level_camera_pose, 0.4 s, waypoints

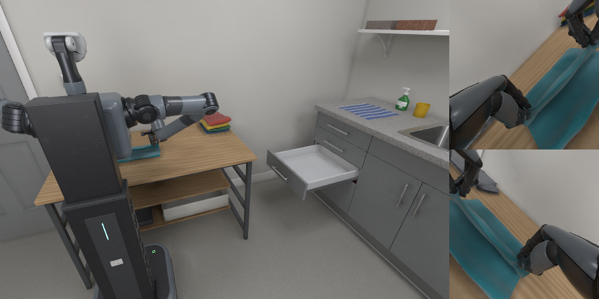R -458 662 1296, -8 98 16, -50 -18 85, 0, tips 16 38 124, 24 51 125, 6 53 125, -13 47 121. L -679 663 1232, 0 98 17, 2 17 -98, 0, tips 16 -36 123, 24 -53 126, 6 -51 125, -13 -47 121. Base. Camera 1515, -1 48 88, 100 1 0
R386665574492598516450482585000t500500500i500500500m500500500r500500500 L330666558500598517502517402000t500500500i500500500m500500500r500500500 B500500500

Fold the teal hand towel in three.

R386667573491598517450481584000t507542476i498474486m500486492 L330667556501598518502518402000t507460477i498527486m500513493
